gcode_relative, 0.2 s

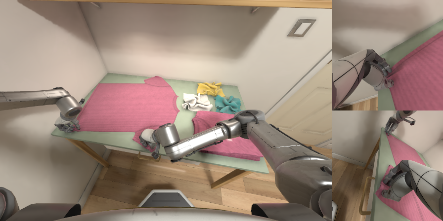R 407 96 777, 0 0 -100, 53 85 1, 19, tips 15 31 134, 25 67 136, 6 68 136, -11 66 131. L 521 564 778, 0 0 -100, 1 -100 0, 20, tips 15 -30 135, 25 -68 136, 6 -66 135, -11 -66 131. Base. Head 0 49. Camera 133 2 1386, 66 0 -75, 0 -100 0

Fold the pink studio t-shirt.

T1 G91 G1 X0.0 Y0.0 Z0.0 A0.0 B0.0 C0.0 S9.7
T1 M100 (thumb) 0.3 2.8 0.1
T1 M100 (index) 0.1 -2.5 0.0
T1 M100 (middle) 0.0 -2.6 -0.7
T1 M100 (ring) 0.0 -3.1 0.0
T2 G91 G1 X0.0 Y0.0 Z0.0 A0.0 B0.0 C0.0 S9.6
T2 M100 (thumb) 0.3 -3.1 0.2
T2 M100 (index) 0.2 4.7 0.1
T2 M100 (middle) 0.0 3.0 0.1
T2 M100 (ring) 0.0 3.1 0.0
